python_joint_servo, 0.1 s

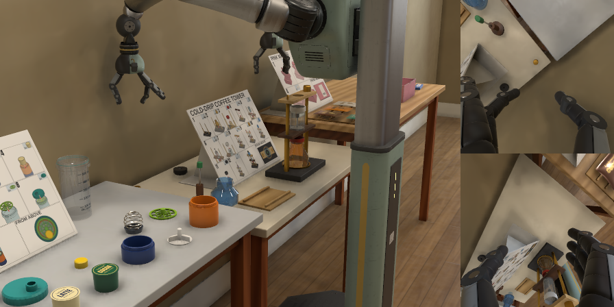R joints 134 65 -135 114 -79 14 -85, 451 -396 330, -1 0 -100, -79 -62 1, 100, tips 0 -59 145, 23 58 147, 0 58 147, -23 57 147. L joints 114 35 -124 82 -72 21 -2, 616 288 321, 2 1 -100, 72 69 2, 58, tips 0 39 145, 23 -100 132, 0 -37 146, -23 -103 129. Torso joints 793. Base. Camera -655 1860 732, 48 -83 -29, -87 -50 -1
right.servo_j([2.330, 1.137, -2.359, 1.997, -1.380, 0.239, -1.477])
right.gripper.move(0.100)
right.move_thumb(0.000, -0.059, 0.145)
right.move_index(0.023, 0.058, 0.147)
right.move_middle(0.000, 0.058, 0.147)
right.move_ring(-0.023, 0.057, 0.147)
left.servo_j([1.986, 0.606, -2.164, 1.429, -1.263, 0.362, -0.026])
left.gripper.move(0.058)
left.move_thumb(0.000, 0.039, 0.145)
left.move_index(0.023, -0.100, 0.132)
left.move_middle(0.000, -0.037, 0.146)
left.move_ring(-0.023, -0.103, 0.129)
torso.move(0.793)
base.move(0.000, 0.000, 0.000)

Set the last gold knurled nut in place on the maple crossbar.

right.move_ring(-0.023, 0.058, 0.147)
left.move_thumb(0.000, 0.039, 0.144)
left.move_index(0.023, -0.103, 0.128)
left.move_ring(-0.023, -0.102, 0.130)
